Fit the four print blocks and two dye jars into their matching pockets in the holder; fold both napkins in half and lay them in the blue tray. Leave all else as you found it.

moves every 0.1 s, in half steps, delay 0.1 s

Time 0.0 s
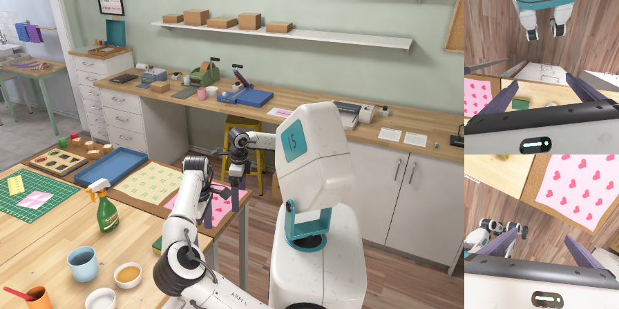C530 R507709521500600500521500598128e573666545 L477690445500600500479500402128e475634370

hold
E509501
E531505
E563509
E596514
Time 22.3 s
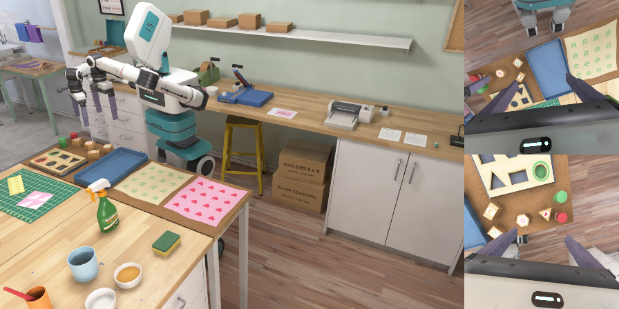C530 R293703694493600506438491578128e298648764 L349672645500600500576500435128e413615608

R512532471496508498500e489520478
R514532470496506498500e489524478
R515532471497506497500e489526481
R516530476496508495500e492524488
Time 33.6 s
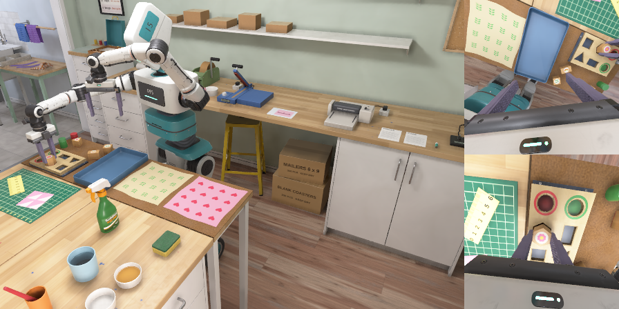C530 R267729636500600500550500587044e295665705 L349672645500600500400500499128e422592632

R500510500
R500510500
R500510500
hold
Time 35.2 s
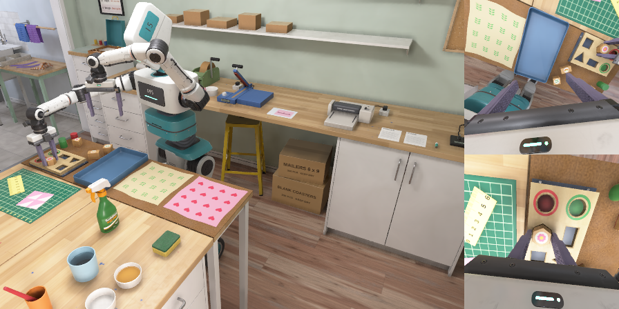C530 R267730636500600500550500587053e295664706 L349672645500600500400500499128e422592632

R503436521
R503454553
R504480585
R504498604
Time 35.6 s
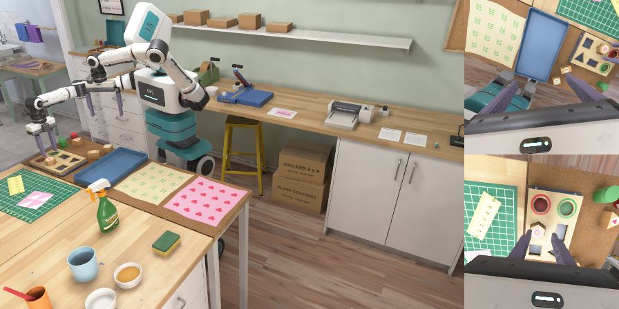C530 R268719644500600499550501587053e292661718 L349672645500600500400500499128e422592632

R506504605502500499504
R507506604
R507506604
R506504603
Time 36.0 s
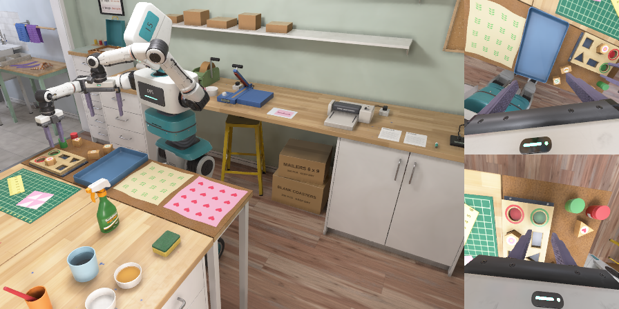C530 R269719667499600500550501587053e291662741 L349672645500600500400500499128e422592632

R506504603
R506504603502498499500
R507504601
R506504590
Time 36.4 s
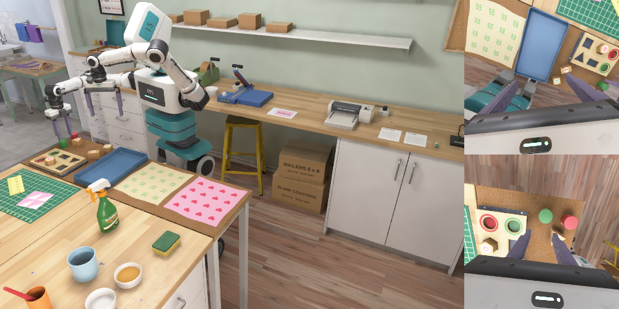C530 R270720689500600500549501587057e296660762 L349672645500600500400500499128e422592632

R505504577
R504502557
R501502536
R501502517
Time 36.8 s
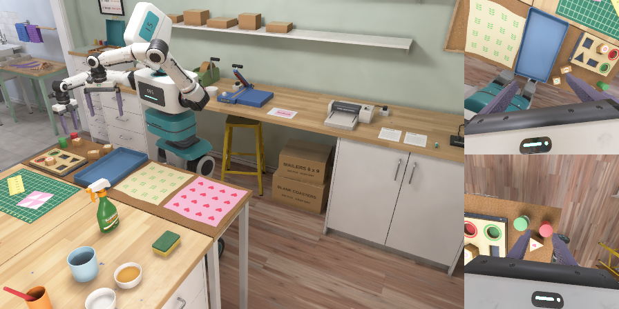C530 R271721704500600500549501587057e302658773 L349672645500600500400500499128e422592632

hold
R498500501
hold
R500502500
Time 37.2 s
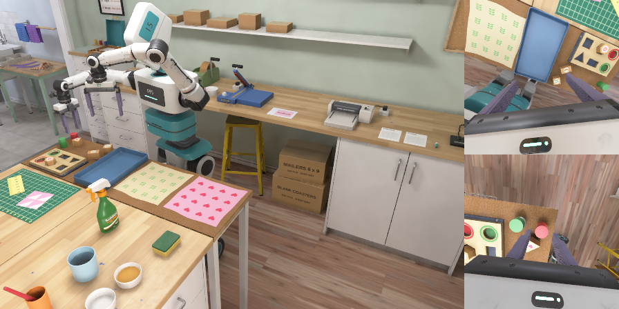C530 R271721705500600500549500587057e302658774 L349672645500600500400500499128e422592632

R498514501
R496530501
R496542501
R498544501
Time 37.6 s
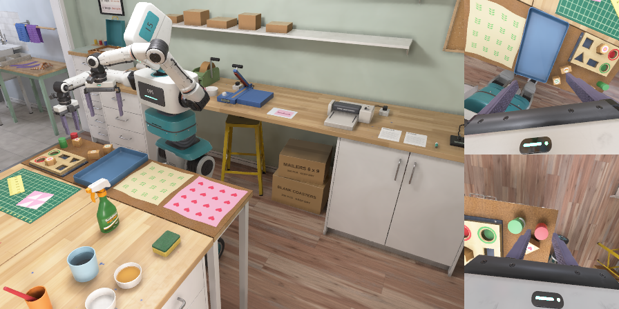C530 R271727705500600500549500587057e302658774 L349672645500600500400500499128e422592632

R500540500
R502530499
R500516500
R500506500
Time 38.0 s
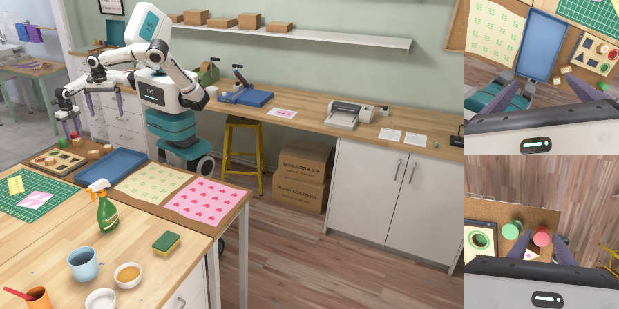C530 R271733706500600500549500587057e302659773 L349672645500600500400500499128e422592632

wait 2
R500500500500500500460
R500500500500500500460
R500500500500500500460
hold
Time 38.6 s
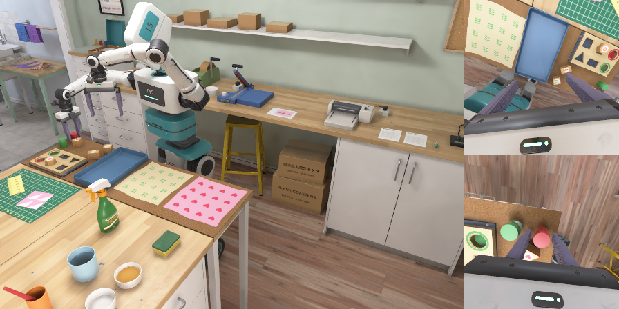C530 R271733706500600500549500587057e302659773 L349672645500600500400500499128e422592632

R500500500500500500460
R500500500500500500490
R500500500500500500490
R500500500500500500490
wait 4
R500482500 L513508491500496500460
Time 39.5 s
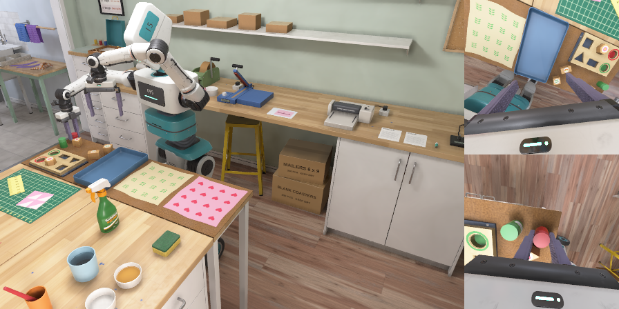C530 R271733706500600500549500587038e302659773 L349672645500600500400500499128e422592632

R500462500 L529516478500490500460
R500438500 L548526464500482500460e539496459
R499424493 L563534454500476500460e551498446
R490426469 L574542445500474500460e560502438
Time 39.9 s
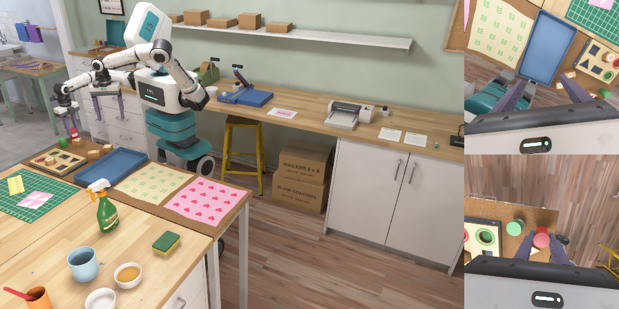C530 R270721705500600500549500587038e302658773 L358677638500600500401500487088e430591624

R479440442 L579544441499472498469e565508434
R473466418 L580546440500470497500e568516434
R466490405e462504406 L582546438502470499500e571522435
R464500402 L583546440500472500500e573530435
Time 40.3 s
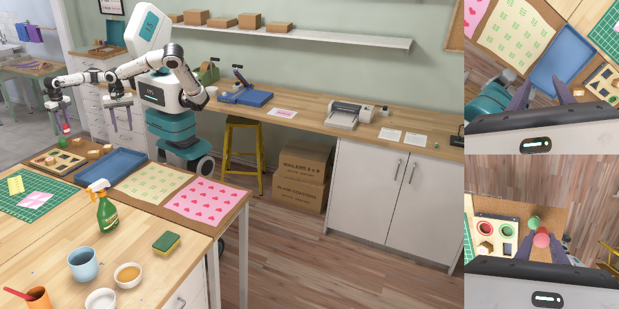C530 R265713689501600501549499587038e294659756 L376687625500600500406500466057e445594610

R465498401 L581544441499472498500e575542434
R465500401 L580544440499470498500e576550438
R465502401 L582546438499470498500e581554444
R464502402 L583546440499470498500e585562451
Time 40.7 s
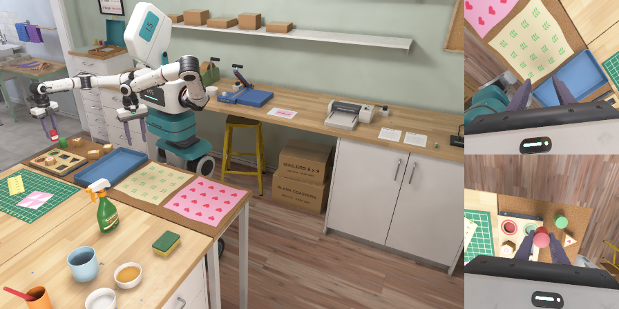C530 R257713665501600501549499587038e290659733 L396698610500600500417500444057e463605596

R464502402 L581546441500470497500e590576455
R468508409 L580544440502472499500e593592461
R472518424 L580544440499472498500e596602471
R480536452 L581546441499470498500e595608485
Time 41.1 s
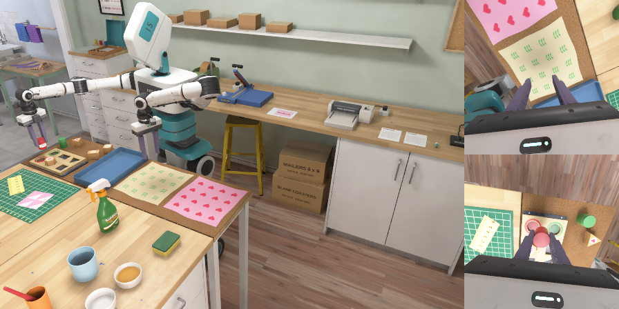C530 R251716647501600501549499587038e294657709 L413708597500600501432500427057e484624588

R486550478 L579544441499470498500e592606500
R492548494 L574540445499474498500e578586515
R496536498 L565534453499478498500e565560524
R500520500 L548526464499484498500e540542519
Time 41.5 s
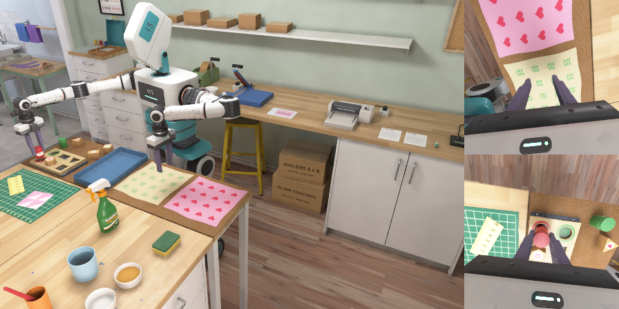C530 R250724645500600500549500587038e295661705 L427716587500600501446500416057e502644590

R500506500 L530516477499488498500e526532512
L514508488
hold
hold
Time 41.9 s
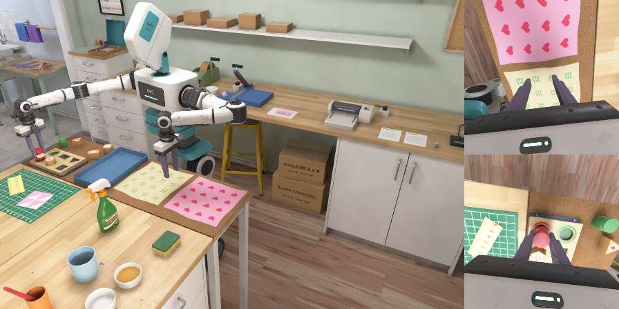C530 R250725645500600500549500587038e295661705 L431718584500600500450500413057e506648592

hold
R500500500
R498504501
R498508501
R498510501
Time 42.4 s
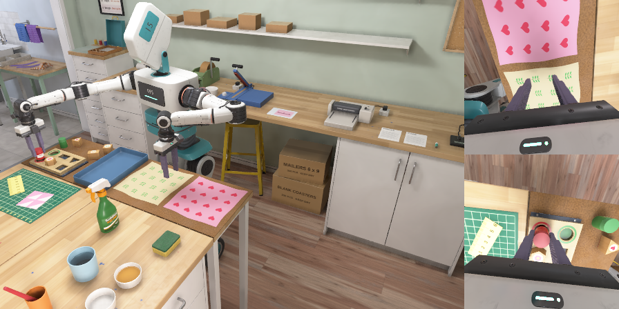C530 R249726646500600500549500587038e295662705 L431718584500600500450500413057e505648592

R498510501
R500510500
R500510500
R500508500
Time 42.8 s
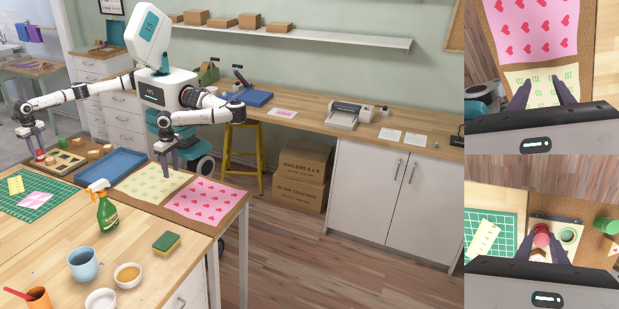C530 R249728646500600500549500587038e295663705 L431718584500600500450500413057e505648592

R500508500
R500510500
R500510500
R500510500
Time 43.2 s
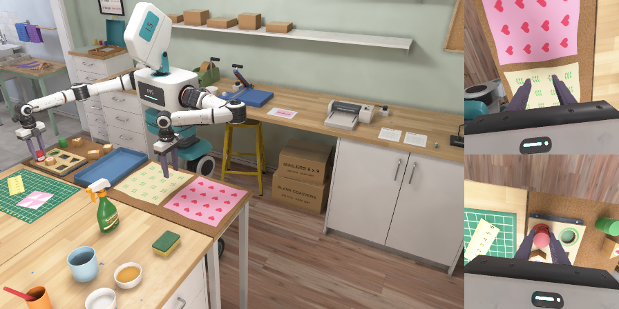C530 R249730646500600500549500587038e296664705 L431718584500600500450500413057e505648592

R500510500
hold
hold
R500502500500500500510
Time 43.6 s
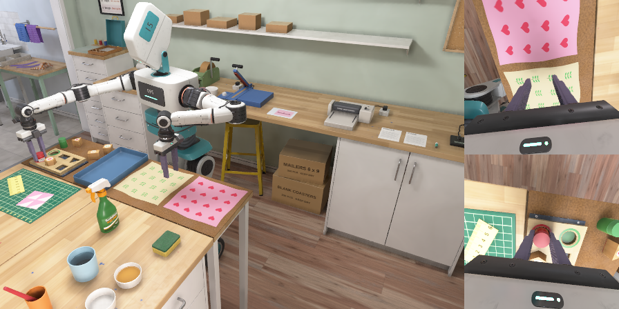C530 R249731646500600500549500587038e296664705 L431718584500600500450500413057e505648592

R500502500500500500509
hold
hold
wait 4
R500484500
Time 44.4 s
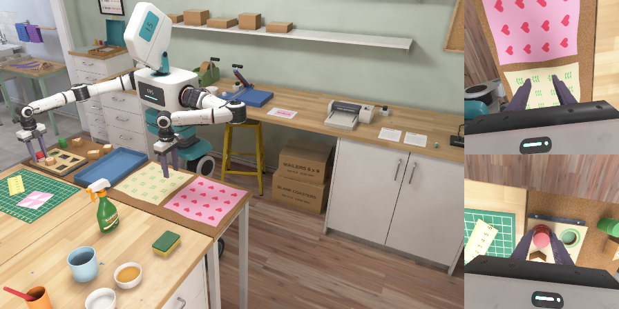C530 R249732646500600500549500587047e296664705 L431718584500600500450500413057e505648592

R498464501
R501444507
R506436519
R513456552
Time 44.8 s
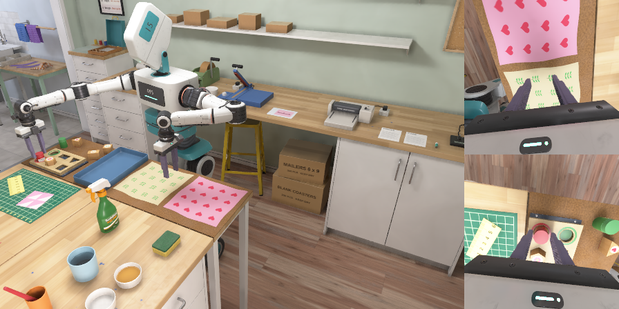C530 R249723647500600500549500587047e294660708 L431718584500600500450500413057e505648592

R520484583500500500510
R525502600
R526506601
R526508599 L502500499
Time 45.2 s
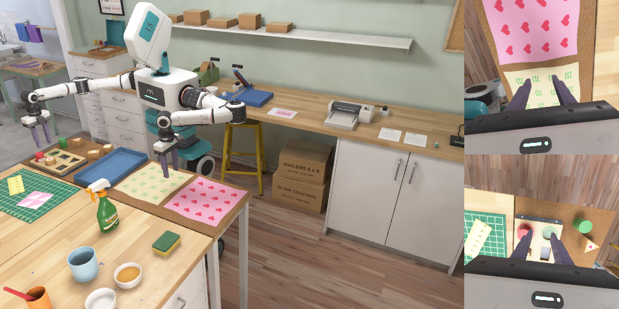C530 R254719664499600500549501587047e290661733 L431718584500600500450500413057e505648592

R525508597
R523506588
R519506575
R514504554
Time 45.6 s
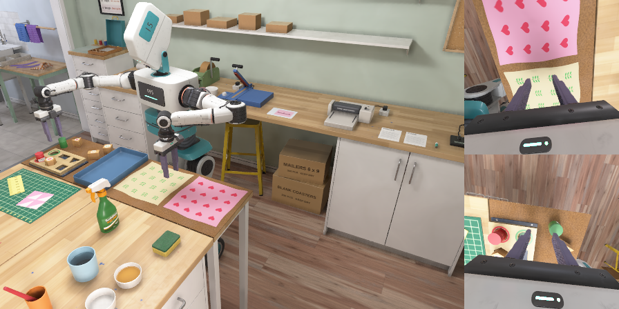C530 R259720684499600499549501587057e293661753 L431718584500600500450500413057e505648592

R509502535
R503502516
hold
hold
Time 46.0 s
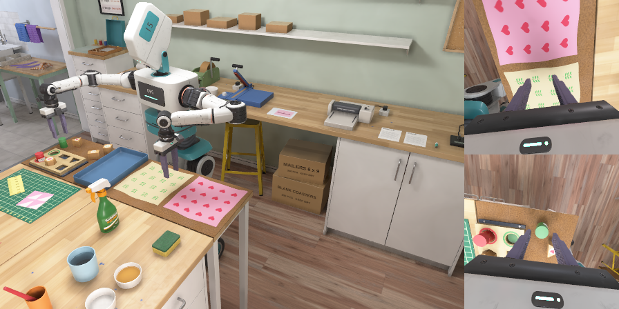C530 R260721690499600500549501587057e294661757 L431718584500600500450500413057e505648592

R500500500
R501502502
R500516500
R498532501502498499500
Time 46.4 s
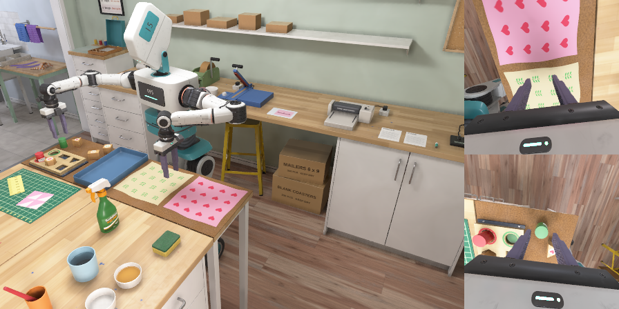C530 R260722690500600500549500587057e294661757 L431718584500600500450500413057e505648592

R498542501
R500544500
R500540500
R499530498
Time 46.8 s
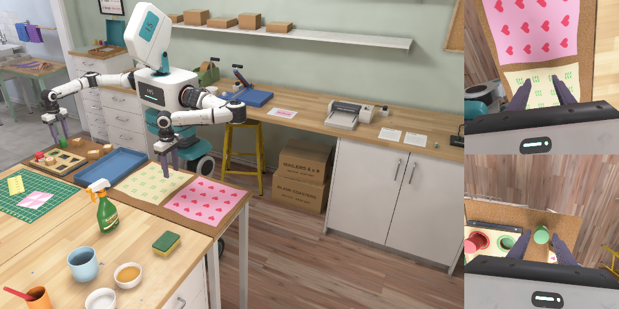C530 R260731690500600501548499588057e294663757 L431718584500600500450500413057e505648592

R500516500
R500506500
hold
hold
R500500500499500498460
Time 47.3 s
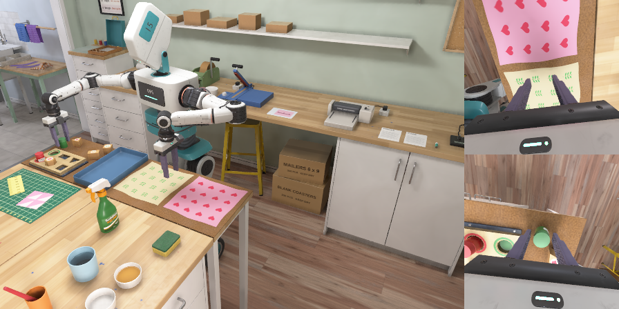C530 R260733690500600501548499588057e294664757 L431718584500600500450500413057e505648592

R500498500499500498460
R500498500500500500460
R500500500
R500500500500500500461
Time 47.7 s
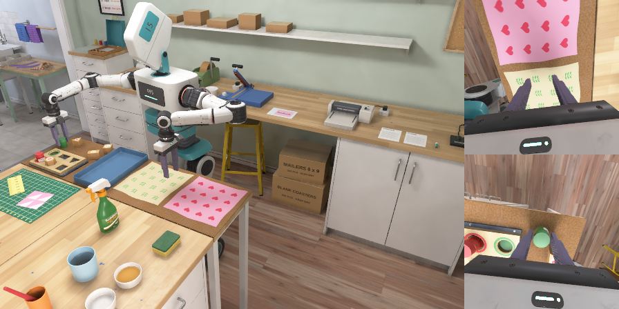C530 R260733690501600500548500588039e294664757 L431718584500600500450500413057e505648592

hold
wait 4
R500484500
R500466500
R500442500
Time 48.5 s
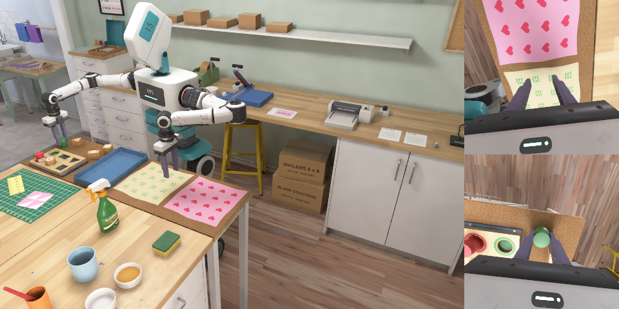C530 R260731690501600500548500588039e294663757 L431718584500600500450500413057e505648592

R500426494
R499426472501500502500
R497438444
R497462419501502502500
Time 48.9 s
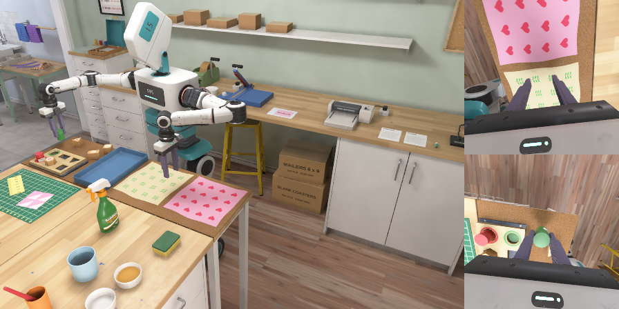C530 R260716686500600500548500588039e292661750 L431718584500600500450500413057e505648592

R497488408e486494415
R499508412e492496423
R497520426
R498536452
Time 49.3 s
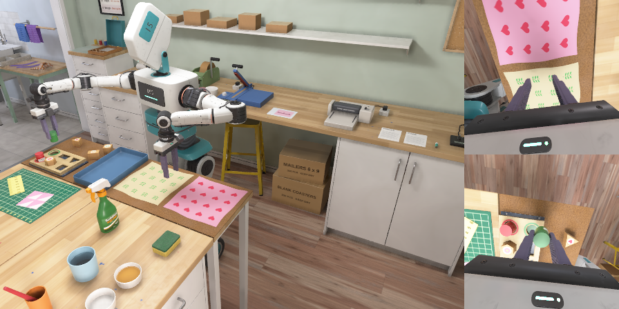C530 R259715668500600501549499587039e290660733 L431718584500600500450500413057e505648592

R499548477
R499546493
R500534500
R500516500
